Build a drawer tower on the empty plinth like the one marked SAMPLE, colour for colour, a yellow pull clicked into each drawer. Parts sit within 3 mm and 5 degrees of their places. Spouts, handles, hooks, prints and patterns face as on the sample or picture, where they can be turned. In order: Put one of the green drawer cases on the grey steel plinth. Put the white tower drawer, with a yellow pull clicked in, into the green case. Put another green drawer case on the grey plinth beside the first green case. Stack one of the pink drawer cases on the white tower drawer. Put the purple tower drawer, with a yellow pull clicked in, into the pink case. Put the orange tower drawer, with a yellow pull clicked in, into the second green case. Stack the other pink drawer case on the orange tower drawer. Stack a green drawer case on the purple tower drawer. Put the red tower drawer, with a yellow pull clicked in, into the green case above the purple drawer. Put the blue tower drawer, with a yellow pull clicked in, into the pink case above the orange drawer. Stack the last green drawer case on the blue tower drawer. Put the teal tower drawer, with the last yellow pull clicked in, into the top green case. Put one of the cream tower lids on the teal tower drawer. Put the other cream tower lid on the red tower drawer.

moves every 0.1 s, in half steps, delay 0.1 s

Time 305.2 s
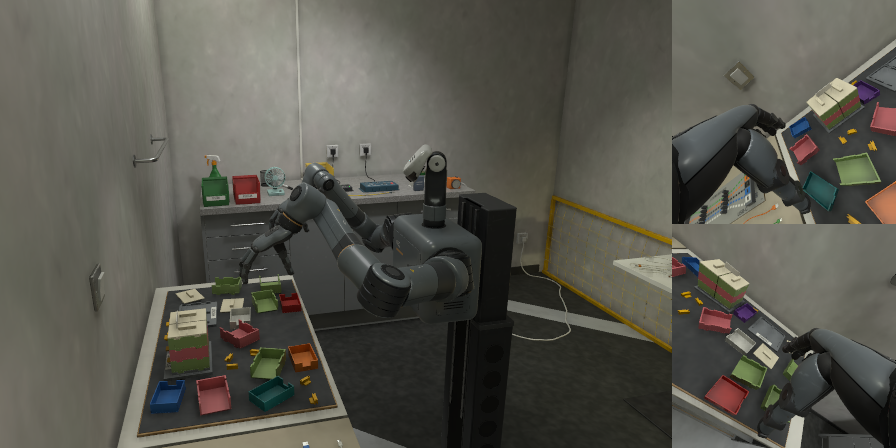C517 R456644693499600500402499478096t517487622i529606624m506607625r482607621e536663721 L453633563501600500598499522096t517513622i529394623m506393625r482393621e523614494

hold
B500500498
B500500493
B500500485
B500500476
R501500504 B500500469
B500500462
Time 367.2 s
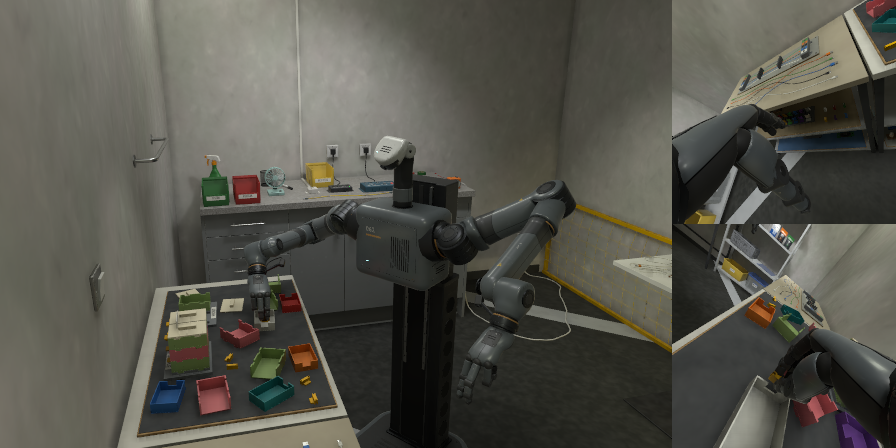C517 R437701638502599483515483403002t516538624i524557624m506555624r486543556e476663746 L580680507500600500571500570096t517513622i529394623m506393625r487460567e645592589

R497508508499484503500
R497510503499486503500
R497508499
R500506496
R500504494
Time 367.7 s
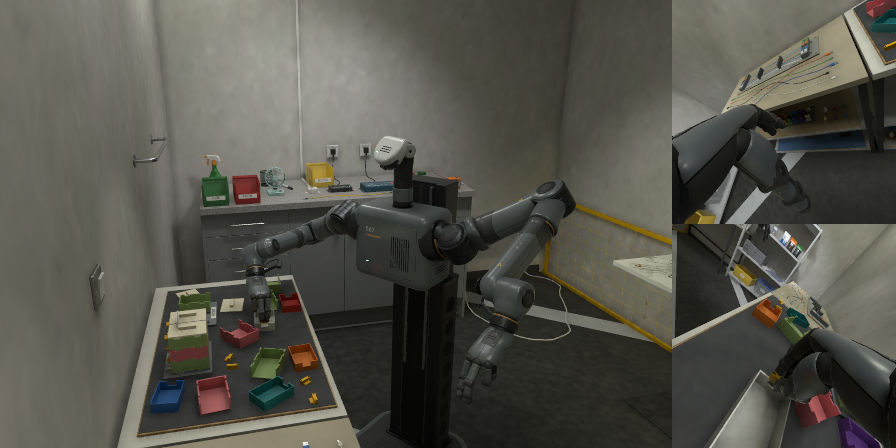C517 R437703639502598482523482404002t516538624i524557624m506555624r486543556e475664745 L580680507500600500571500570096t517513622i529394623m506393625r487460567e645592589

R498506494
R499506496
R500508500
R501512502
hold
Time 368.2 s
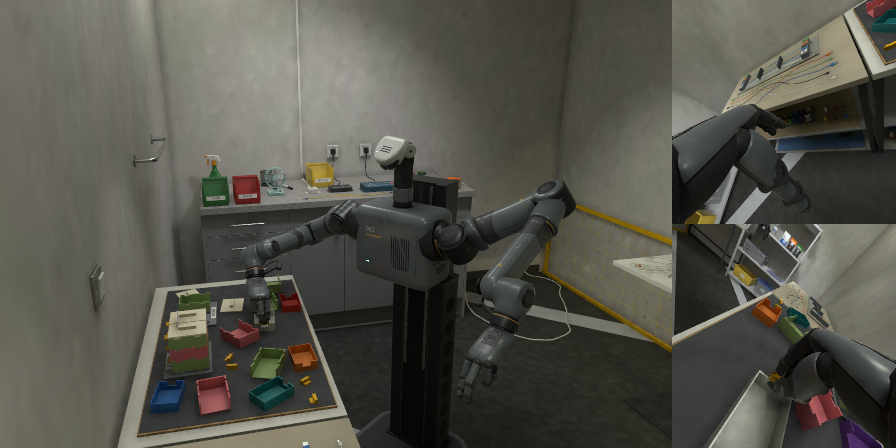C517 R437704638502598482523482404002t516538624i524557624m506555624r486543556e474664744 L580680507500600500571500570096t517513622i529394623m506393625r487460567e645592589

hold
hold
hold
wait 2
R499506503
R499500503
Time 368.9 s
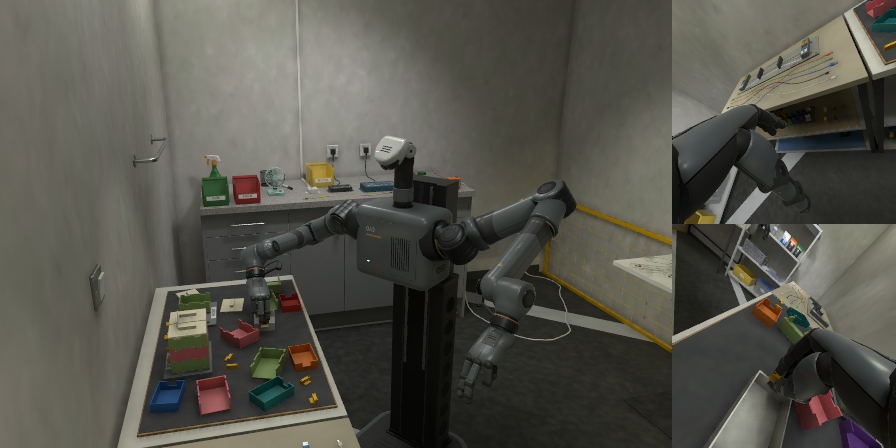C517 R437704638502598482523482404002t516538624i524557624m506555624r486543556e474664744 L580680507500600500571500570096t517513622i529394623m506393625r487460567e645592589

R501496502
R501492502
R500492506500498500500
R501496508
R501502504
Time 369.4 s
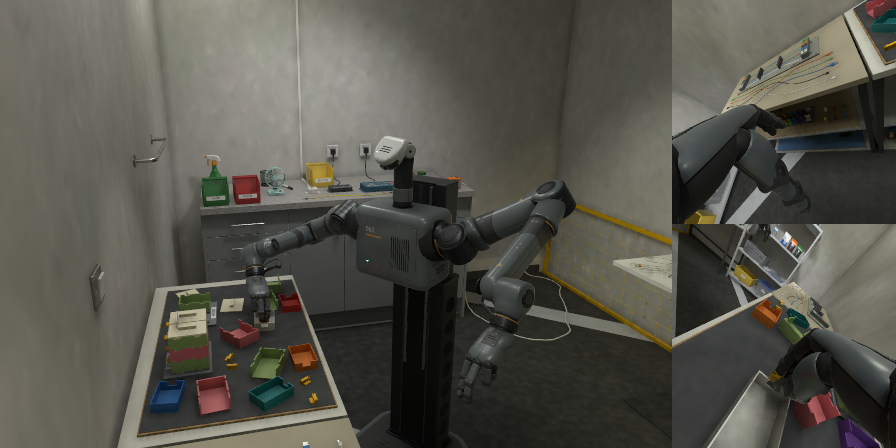C517 R437702639502598482524482405002t516538624i524557624m506555624r486543556e474664745 L580680507500600500571500570096t517513622i529394623m506393625r487460567e645592589

R499504498
R499506496
R499506496
R500506494
R500506496
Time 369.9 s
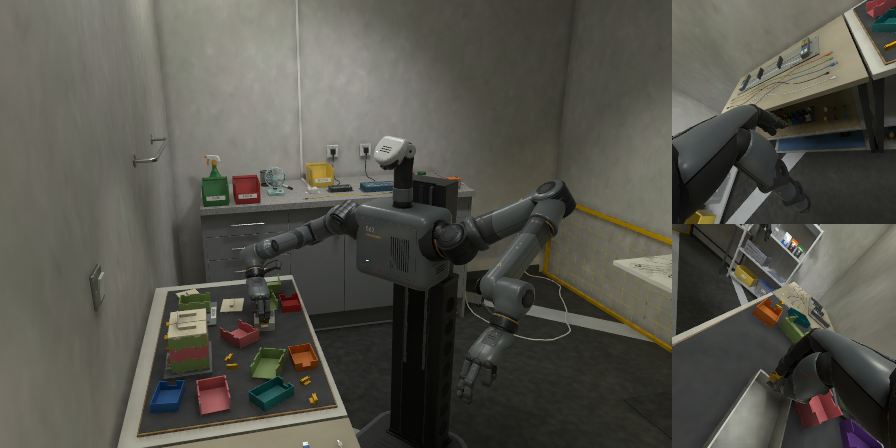C517 R437704638503598482524482405002t516538624i524557624m506555624r486543556e474664745 L580680507500600500571500570096t517513622i529394623m506393625r487460567e645592589

R500506500
R501508502
R501506502
hold
hold
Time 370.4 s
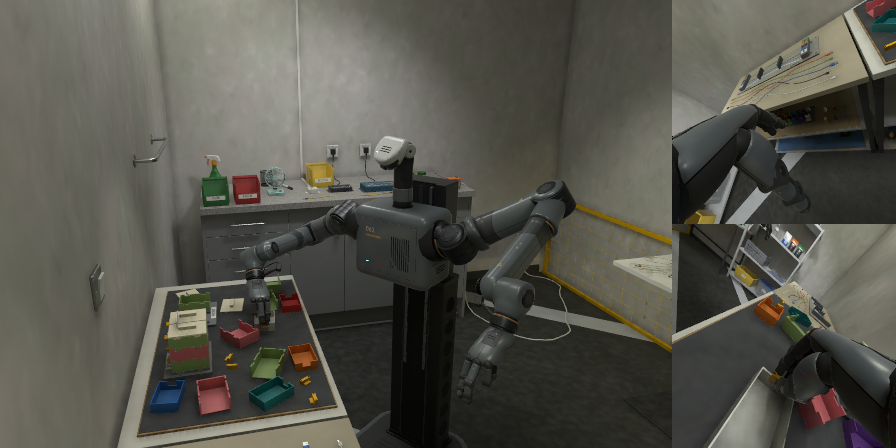C517 R437705638503598482524482405002t516538624i524557624m506555624r486543556e474664744 L580680507500600500571500570096t517513622i529394623m506393625r487460567e645592589

R498504501
R498508501
R500512500
R500512500
R501512502
R501514502
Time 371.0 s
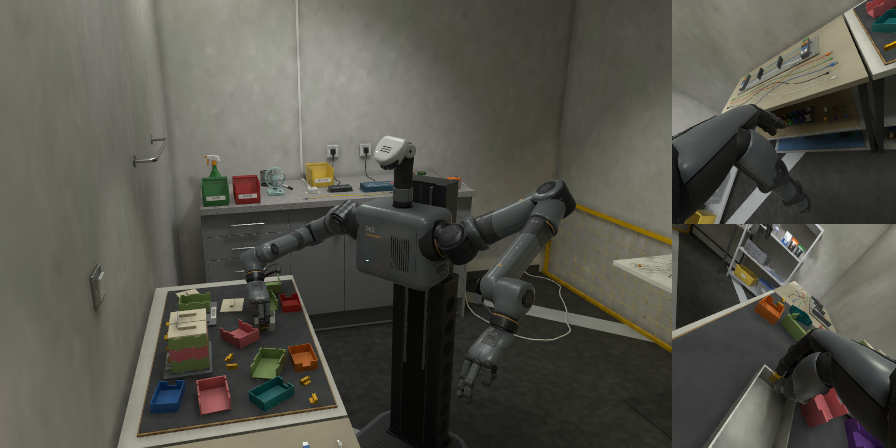C517 R437707638502598482524482405002t516538624i524557624m506555624r486543556e475665744 L580680507500600500571500570096t517513622i529394623m506393625r487460567e645592589

Rt505532484i499482492m500486493
hold
hold
R500500500
R500482500502498499500
R498458501
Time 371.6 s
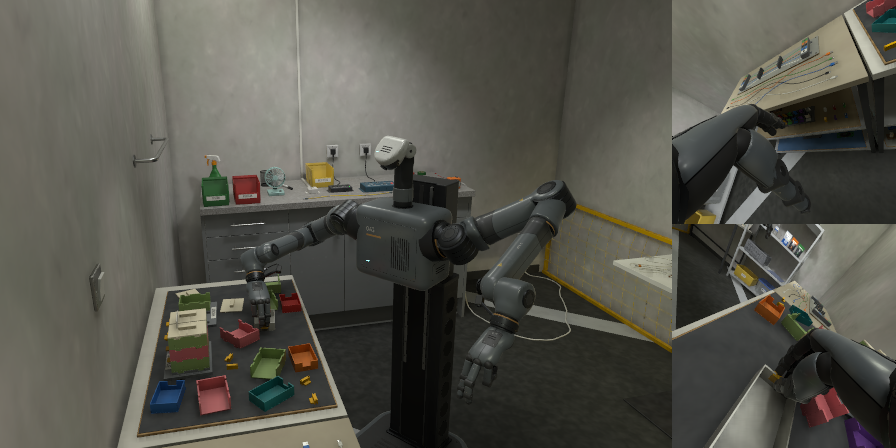C517 R437707638503598482524482405002t517538624i524557624m506555624r486543556e475665744 L580680507500600500571500570096t517513622i529394623m506393625r487460567e645592589

R495438504500494500500
R485440512500486500500
R473450519501478502500
R464464525503470501500
R460476529503466501500e460482479
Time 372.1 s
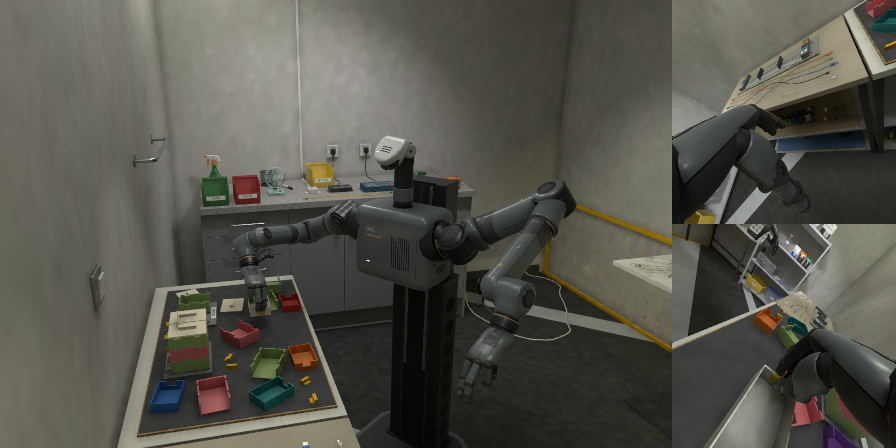C517 R433693642504599483536483408002t517538624i524557624m506555624r486543556e470662743 L580680507500600500571500570096t517513622i529394623m506393625r487460567e645592589

R458482529501464502500e462484478
R458484529499462503500e460484475
R458488531499462503500e459482473
R457490532501462504500
R457492532501462504500
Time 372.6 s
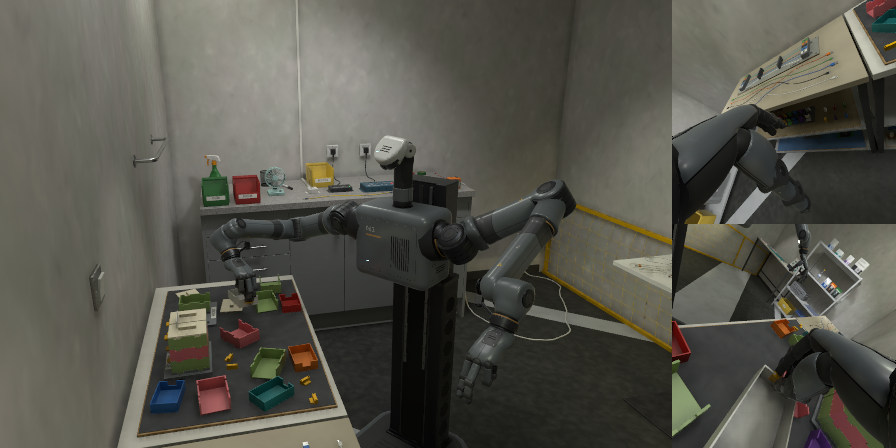C517 R422689650507599485565484426002t517538624i524557624m506555624r486543556e460658737 L580680507500600500571500570096t517513622i529394623m506393625r487460567e645592589

R456492530499464503500
R456494530499464503500e462474470
R457492532501462504500e462454474
R458494531501462504500e462442474
R458496529499462503500e466442473
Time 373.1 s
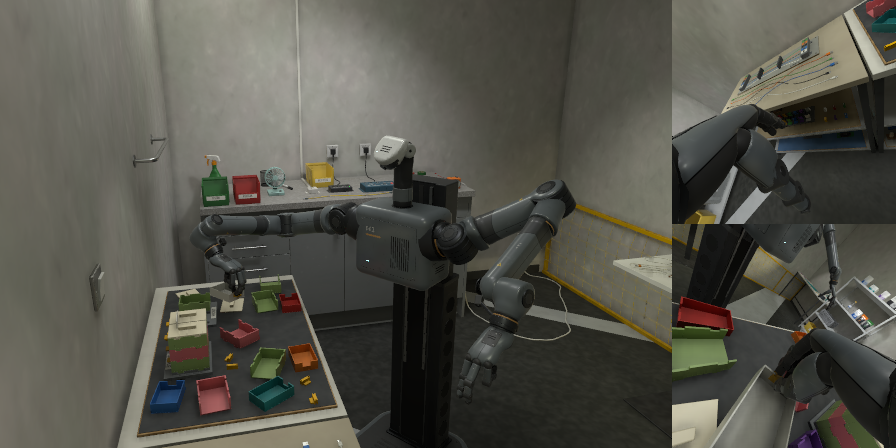C517 R410687658509599488587487453002t517538624i524557624m506555624r486543556e450651729 L580680507500600500571500570096t517513622i529394623m506393625r487460567e645592589

R456496530497462503500e468456467
R457496532500464504500e472466466
R458500531500464504500e473470463
R460502529499464503500e475454463
R463502525497466503500e475438463
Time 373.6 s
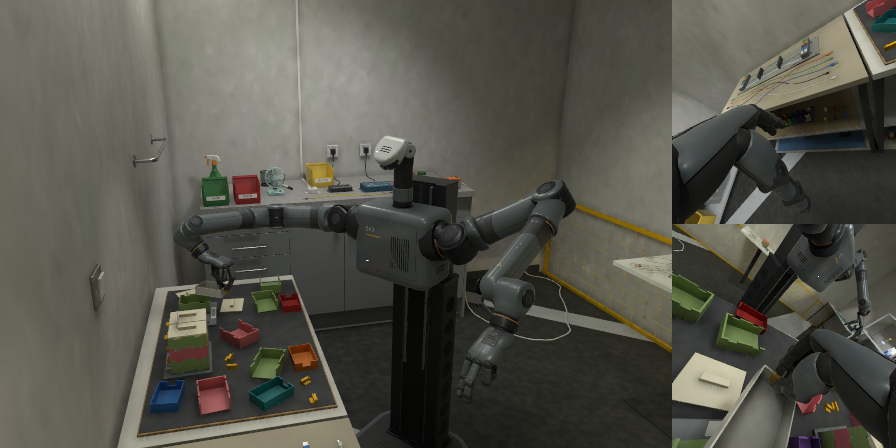C517 R399686667510599489598488486002t517538624i524557624m506555624r486543556e442640720 L580680507500600500571500570096t517513622i529394623m506393625r487460567e645592589

R464502525497468503500e479438463 Le500500500
R466504524499470503500e481446458 Le500500500
R467506526499472503500e483452455
R467506526499472503500e484460455
R471506524499474503500e489470459
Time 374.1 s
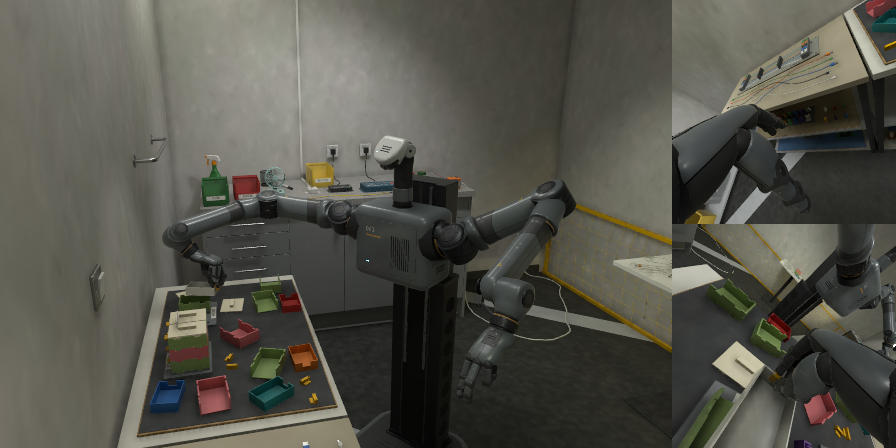C517 R389687674512599490598490514002t517538624i524557624m506555624r486543556e436625709 L580680507500600500571500570096t517513622i529394623m506393625r487460567e645592589

R474506521501476502500e489482461
R480508514501480502500e493492471
R485506510501486502500e495498481
Re498496490
R499502503500498500500
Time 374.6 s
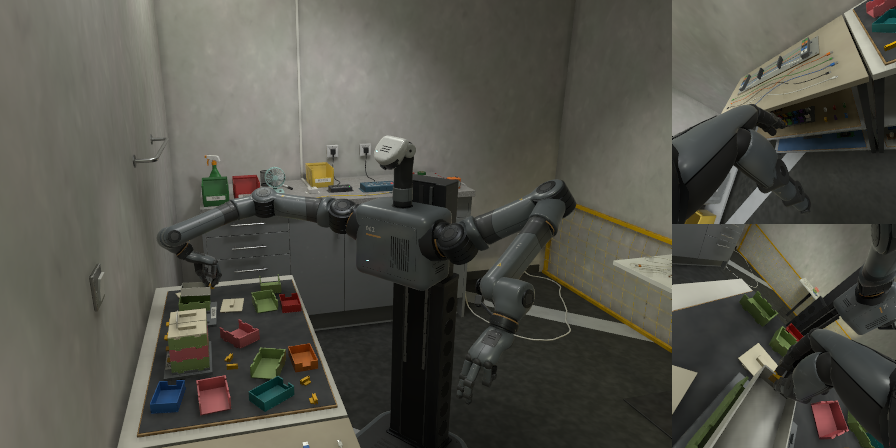C517 R383689678512599492595491531002t517538624i524557624m506555624r486543556e434621701 L580680507500600500571500570096t517513622i529394623m506393625r487460567e645592589

hold
hold
hold
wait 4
R499508496498500505500
R500516494497500508500
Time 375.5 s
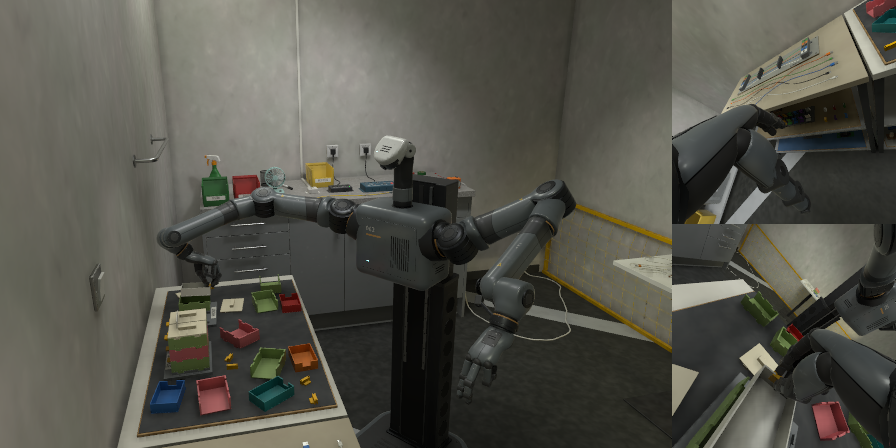C517 R383689678512599492594491532002t517538624i524557624m506555624r486543556e433621700 L580680507500600500571500570096t517513622i529394623m506393625r487460567e645592589

R500520496498500505500t505531485i498481491
R500518500
R499512503501500502500
R498504505503500501500
R500502504507500502500
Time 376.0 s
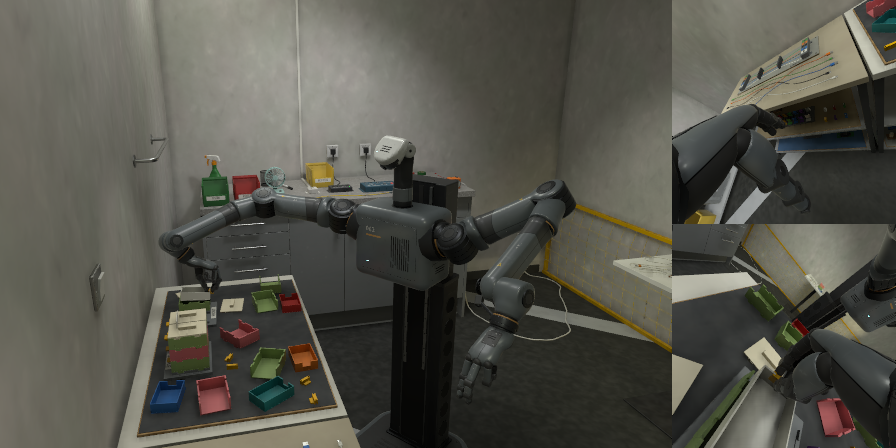C517 R383693677508599490595495532002t516538624i524557624m506555624r486543556e434621701 L580680507500600500571500570096t517513622i529394623m506393625r487460567e645592589

R502504499512500504500
R502504495515500505500
R503504492514502503500
R511504496509500501500
R520504501
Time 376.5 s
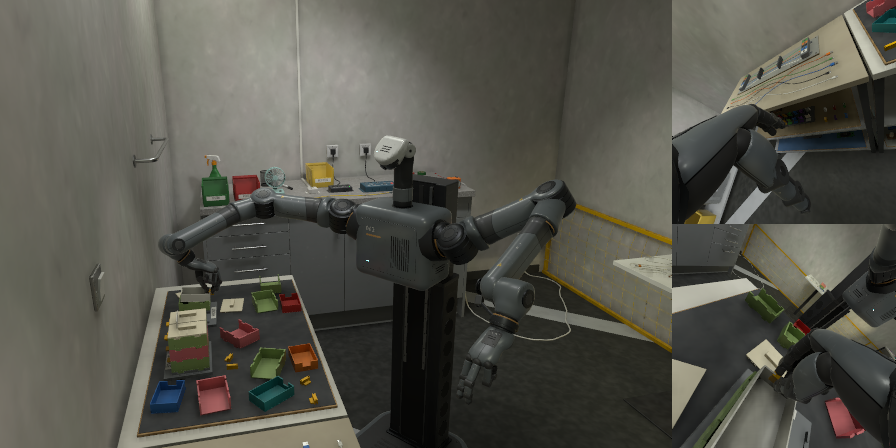C517 R383694677506600500595494531002t516538624i524557624m506555624r486543556e433622700 L580680507500600500571500570096t517513622i529394623m506393625r487460567e645592589

R515502505
hold
hold
R499500498
hold
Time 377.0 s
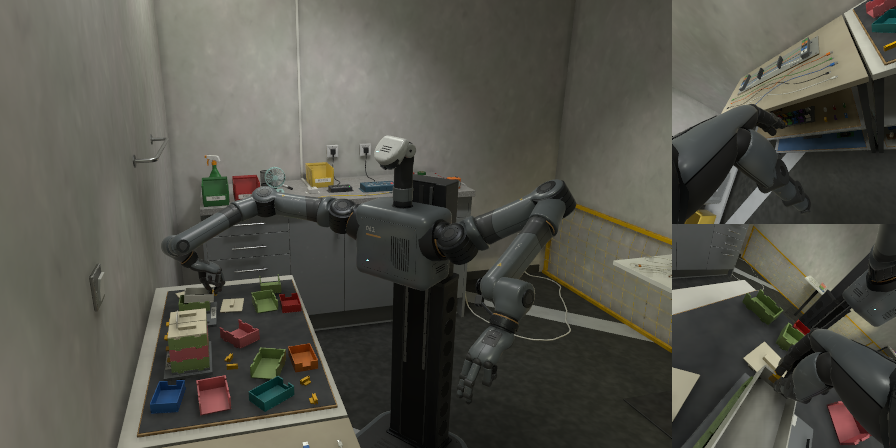C517 R386695677506600502595494531002t516538624i524557624m506555624r486543556e434621702 L580680507500600500571500570096t517513622i529394623m506393625r487460567e645592589

hold
hold
R500502500500502500500
R499506498
R499510498500502500500
R497510499502502499500
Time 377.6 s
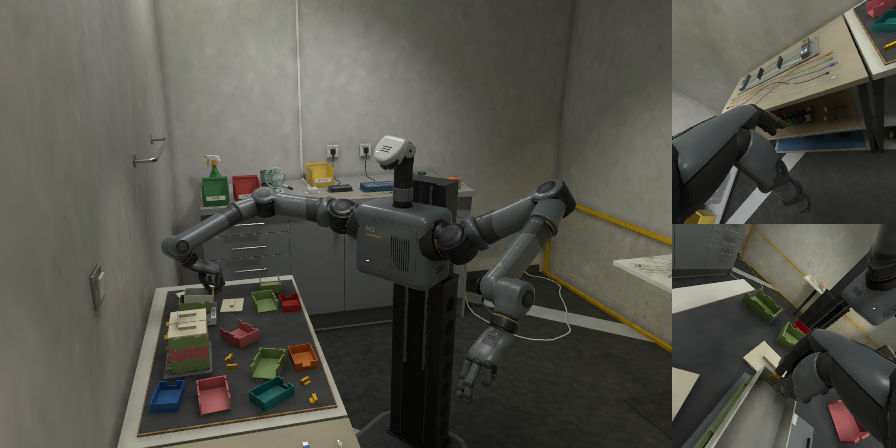C517 R386696677506600502595494530002t516538624i524557624m506555624r486543556e434621702 L580680507500600500571500570096t517513622i529394623m506393625r487460567e645592589

R496510500503500497500
R494510500502500495500
R493510498500500494500
R493508498500500494500
R490508497500500496500
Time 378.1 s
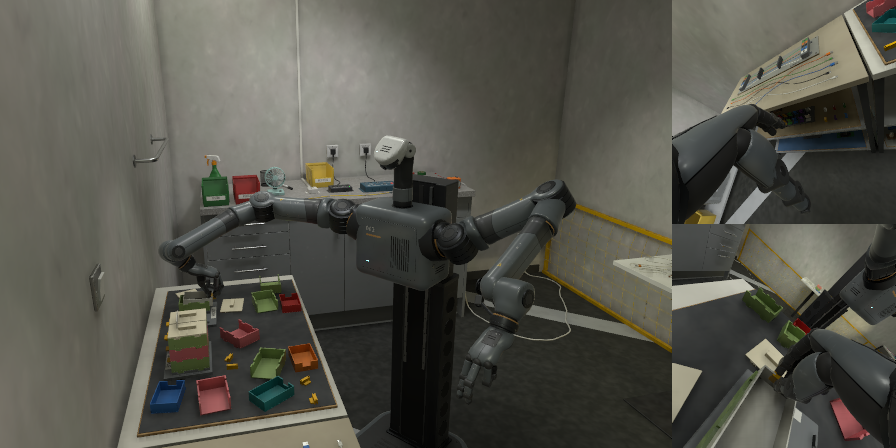C517 R384698677510600503595490529002t516538624i524557624m506555624r486543556e433624697 L580680507500600500571500570096t517513622i529394623m506393625r487460567e645592589

R490506497501500497500
R491506499501500497500
R493506498
R493508498
hold
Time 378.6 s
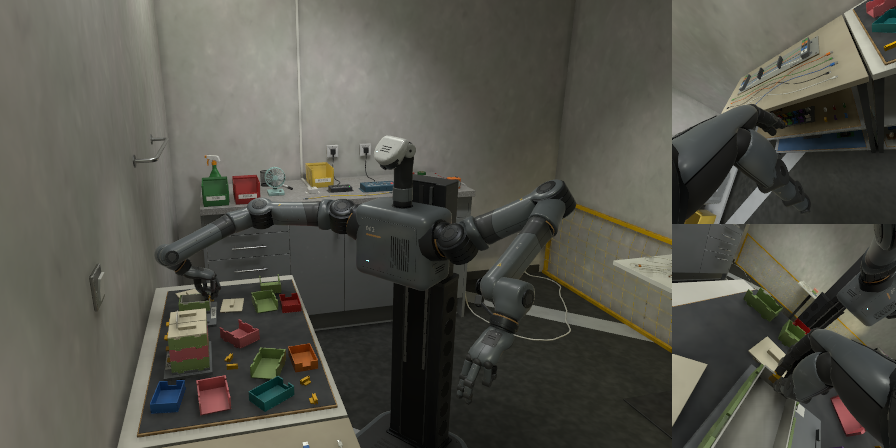C517 R382700676513599503595487529002t516538624i524557624m506555624r486543556e431629691 L580680507500600500571500570096t517513622i529394623m506393625r487460567e645592589

hold
R500500500
hold
Rt505530486i499482492
R500498500t502515495i499491497m500493497
Rt500499500i500501500m500499500
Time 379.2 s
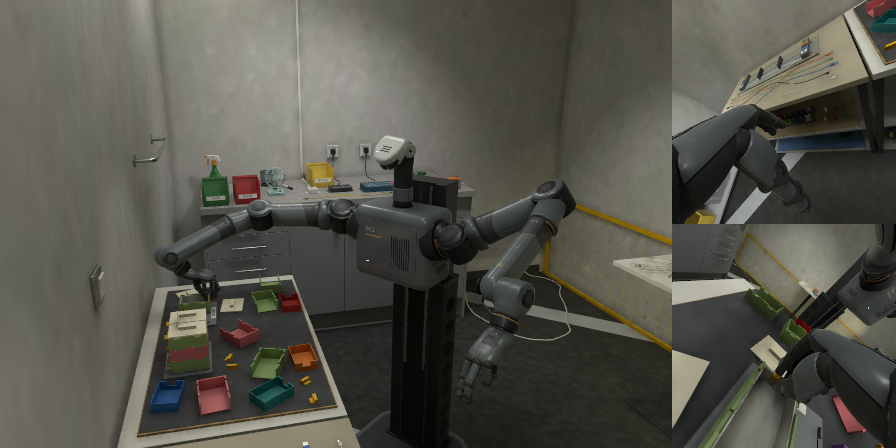C517 R382701676513599503595487529002t517537624i524557624m506555624r486543556e431630690 L580680507500600500571500570096t517513622i529394623m506393625r487460567e645592589

R500498500m500501500
R500498500t500499500i500502500m500502500
Rt500499500i500502500m500503500
Rt500498500i500503500m500503500
Rt500491499i501508500m500508500r500498504
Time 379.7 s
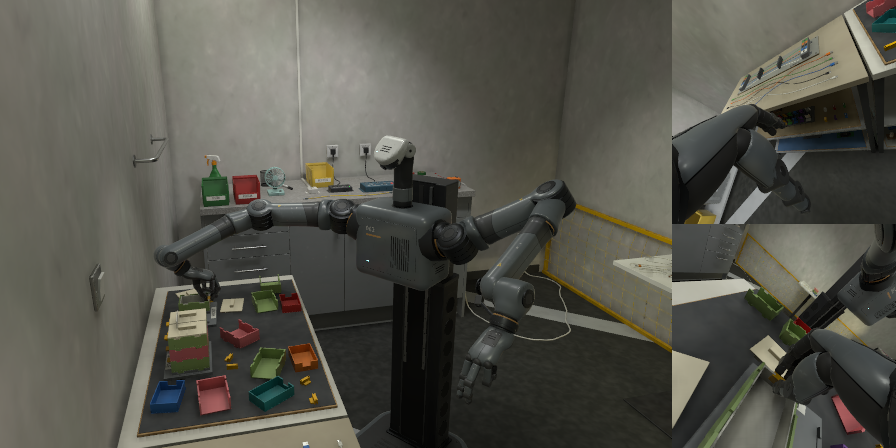C517 R382701676513599503595487529008t516534624i525560624m506558625r486543556e431629690 L580680507500600500571500570096t517513622i529394623m506393625r487460567e645592589

Rt500493499i501507500r500499505
Ri500504500r500499505
Rt500499500r500499506
Rr500499505
Rr500499504
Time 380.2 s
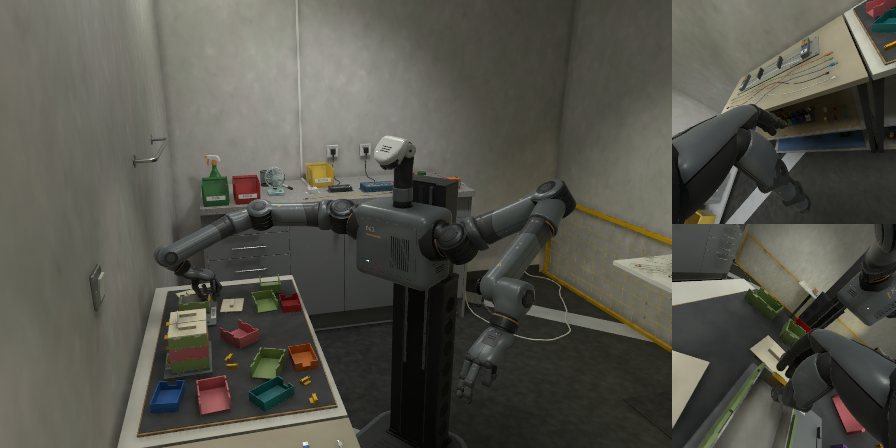C517 R382701676513599503595487529022t516527623i525566624m506566625r487541563e431629690 L580680507500600500571500570096t517513622i529394623m506393625r487460567e645592589

hold
Rr500500501
Rr500500501
R500492500
R500480500e499482498
R507470502
R522462502t500499500m500501500
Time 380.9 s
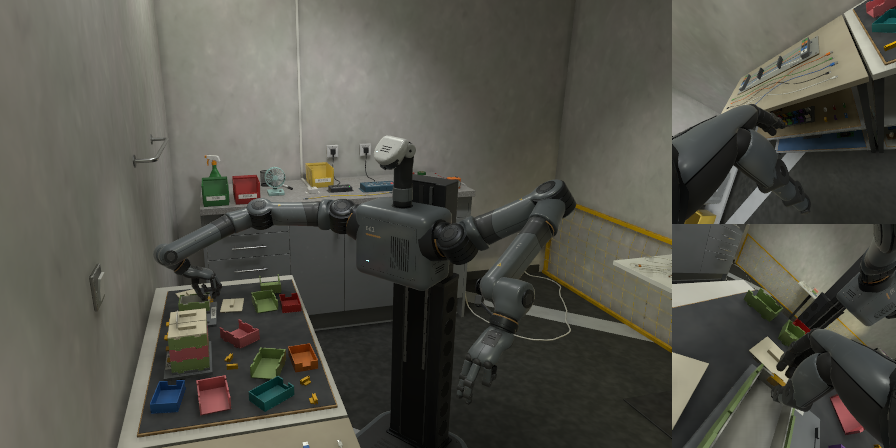C517 R382699676513599503595487529022t516527623i525566624m506566625r487540567e431628690 L580680507500600500571500570096t517513622i529394623m506393625r487460567e645592589

R543466507500498504500
R567476513498498507500
R585488514497498508500
R594498515497498508500
R593506513497498508500
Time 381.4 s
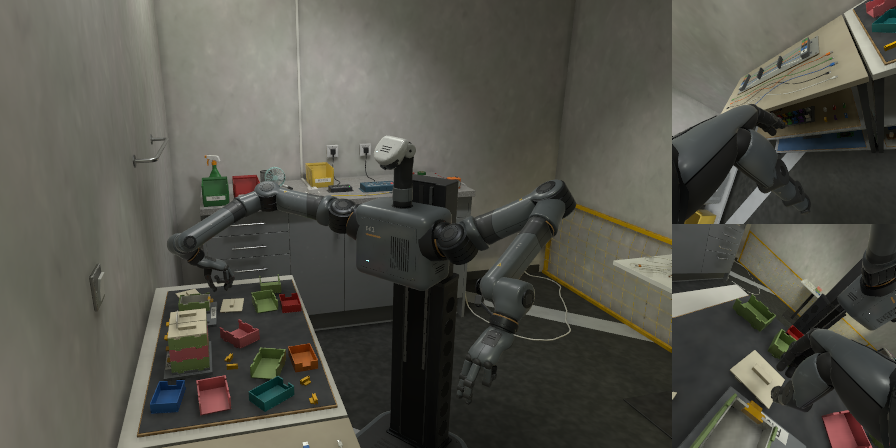C517 R395692678508600503595492531023t516527623i525566624m506567625r487540567e437616709 L580680507500600500571500570096t517513622i529394623m506393625r487460567e645592589

R591512512498498505500
R582516511498498505500
R566518511498500505500
R550516508499500503500
R534514504498500501500
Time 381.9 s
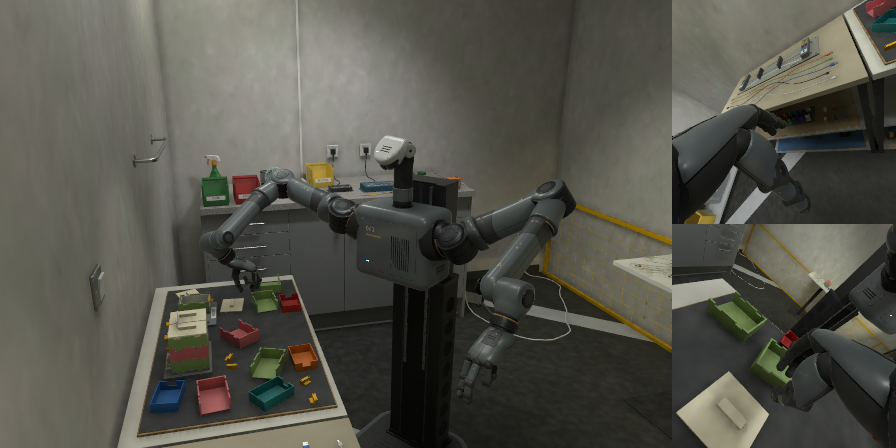C517 R417695681500600500595499532023t516527623i525566624m506567625r487540567e449609725 L580680507500600500571500570096t517513622i529394623m506393625r487460567e645592589

R518510502
R507506502
hold
hold
hold
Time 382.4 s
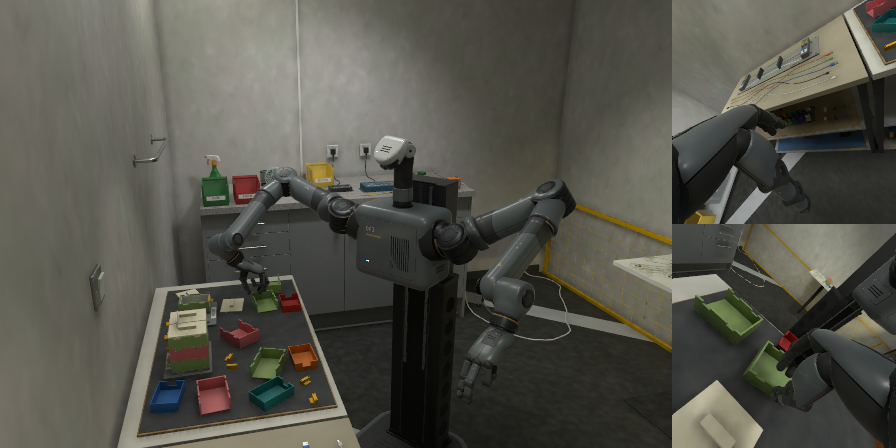C517 R422698682500600500595500532023t516527623i525566624m506567625r487540567e451608727 L580680507500600500571500570096t517513622i529394623m506393625r487460567e645592589

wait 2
R499508498500498500500
R499520498
R498528501
R498530501
R500530500
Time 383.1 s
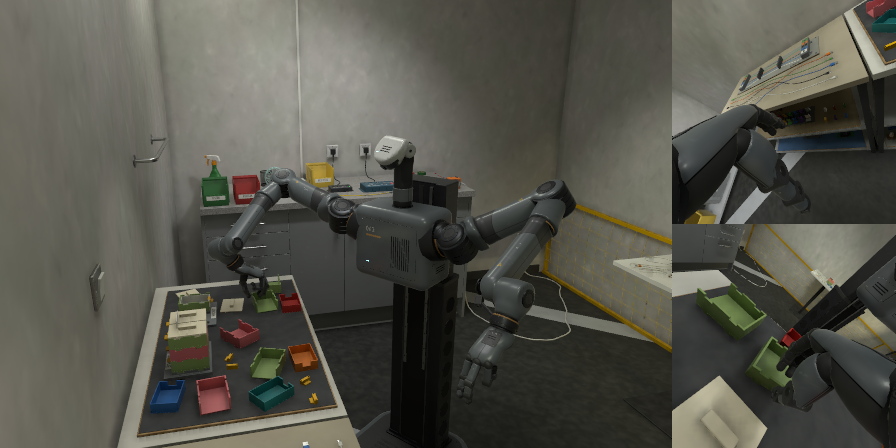C517 R422702682500600500594500533023t516527623i525566624m506567625r487540567e449609726 L580680507500600500571500570096t517513622i529394623m506393625r487460567e645592589

R500526500501500502500t501503500i500498500m500497500
R500518500t501505500i500496500m500495500
R500512500i500496500m500495500
Rt500504500i500496500m500495500
Rt500504500i500496500m500495500
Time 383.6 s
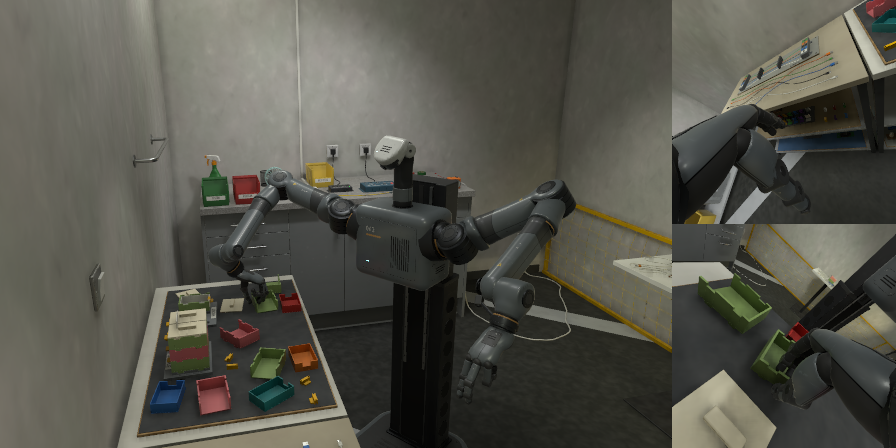C517 R422707682500600500594500533015t517531623i525563624m506562625r487540567e447611724 L580680507500600500571500570096t517513622i529394623m506393625r487460567e645592589

R500500500t500504500i500496500m500495500
Rt500504500i500495500m500495500
Rt500504500i500495500m500495500
Rt500504500i500495500m500495500
Rt500504500i500495500m500499500
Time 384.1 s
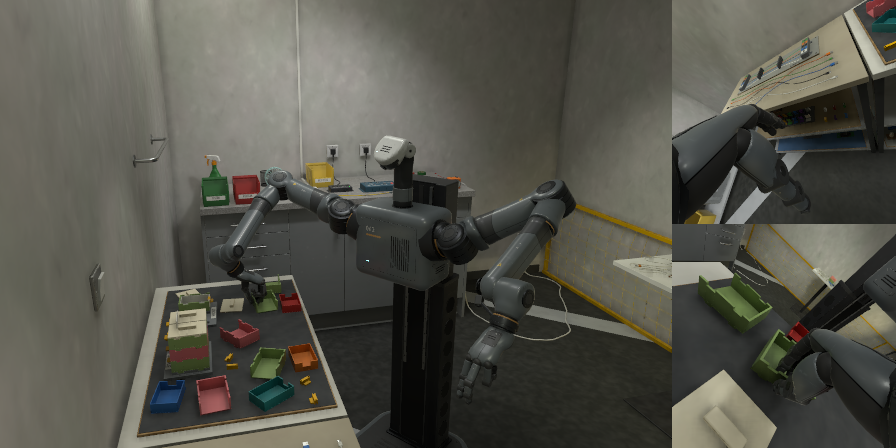C517 R422707682499600500594500533003t517536624i524556625m506555625r487540567e447611724 L580680507500600500571500570096t517513622i529394623m506393625r487460567e645592589

Rt500506498i500497499m500496498
Rt502518492i499492496m500491494r500500497
Rt504529486i499487493m500485491
Rt504531485i499485493m500484491r500500497
Rr500500497
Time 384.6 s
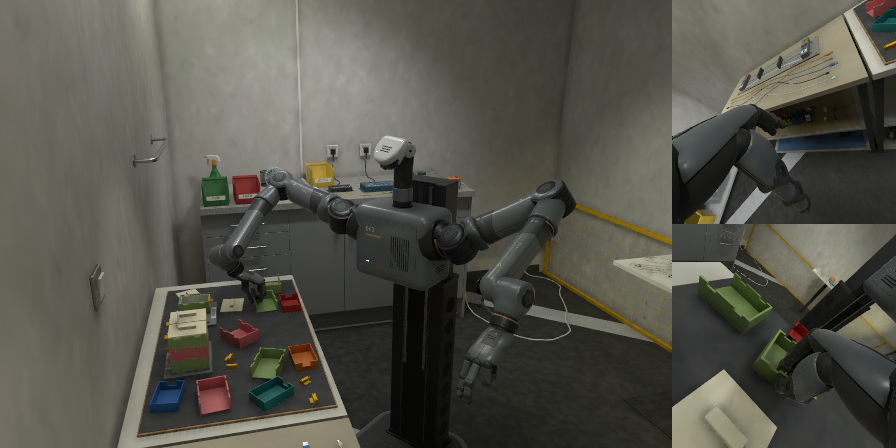C517 R421708682499600500594500533000t517539623i524554624m506553624r487540564e447611724 L580680507500600500571500570096t517513622i529394623m506393625r487460567e645592589

R502498499r500500497
R502486499r500500497
R500470500r500500497
R498450501500502500500
R497438499500504500500t505528485i499484492r500501497
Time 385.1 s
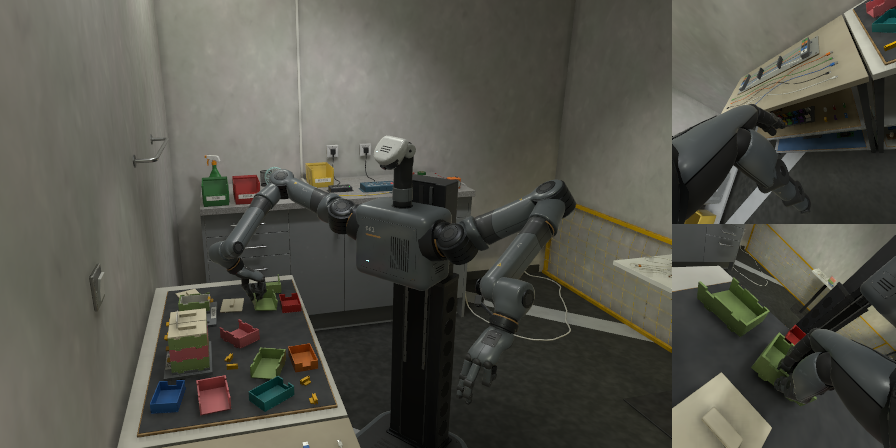C517 R422703682499600500594501533000t517540623i524555624m506553624r487540560e448610725 L580680507500600500571500570096t517513622i529394623m506393625r487460567e645592589

R497440497499512498500
R495452493501520497500
R490468491501528497500t504528486r500501499
R487480490502534499500
R487490490500536500500
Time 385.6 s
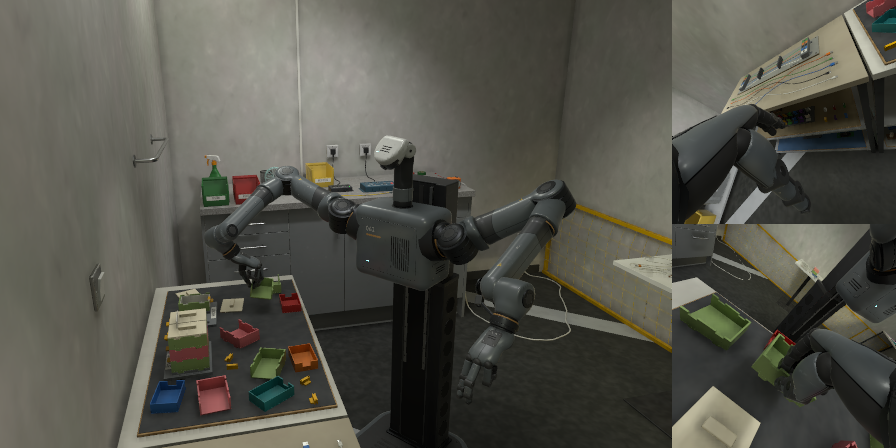C517 R420691680500600500599500517000t517540622i524555624m506553624r487542557e452607728 L580680507500600500571500570096t517513622i529394623m506393625r487460567e645592589

R487492490499538498500
R487494490499538498500
R487494490499538498500
R487496490499538498500
R487496490499538498500
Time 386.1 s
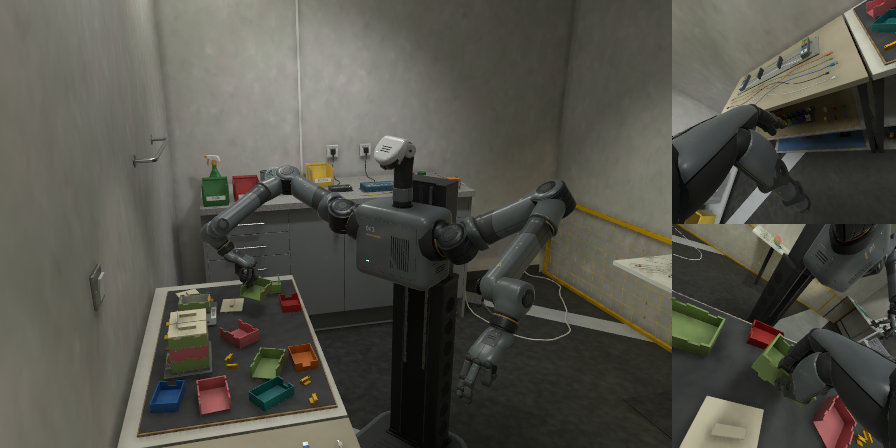C517 R417689677502600500598498481000t517540622i524555624m506553624r487542557e452607729 L580680507500600500571500570096t517513622i529394623m506393625r487460567e645592589

R489496489500538500500
R489494489500538500500
R489494489499538498500
R487496490499538498500
R487496490500538500500
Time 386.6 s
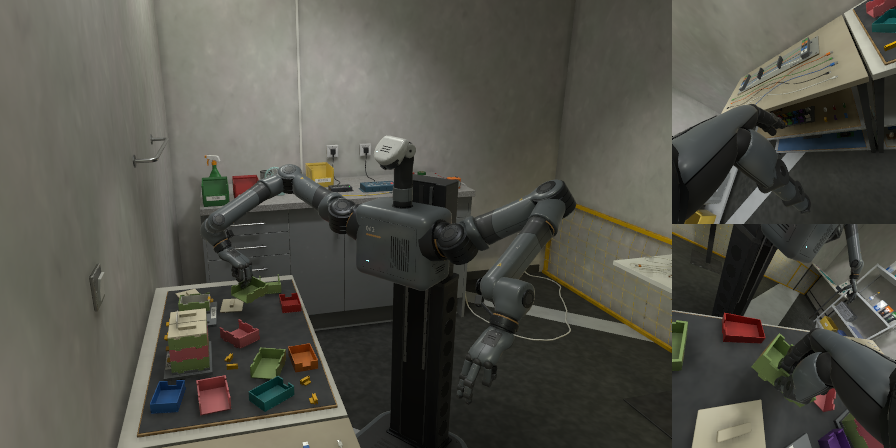C517 R413688674503600499585497448000t517540622i524555624m506553624r487542557e454606730 L580680507500600500571500570096t517513622i529394623m506393625r487460567e645592589

R487496490500538500500e514502514
R487496490497538499500
R487496490497538499500
R488496492500538500500
R489496489498536501500
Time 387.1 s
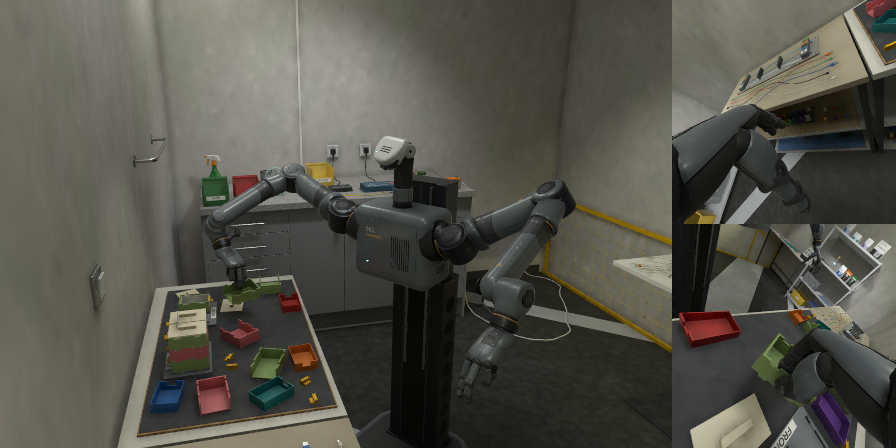C517 R410687672503600497562496421000t517540622i524555624m506553624r487542557e457606733 L580680507500600500571500570096t517513622i529394623m506393625r487460567e645592589

R489496489498536501500
R487496490497538499500
R489496489497538499500
R489498489500538500500
R489498489500538500500
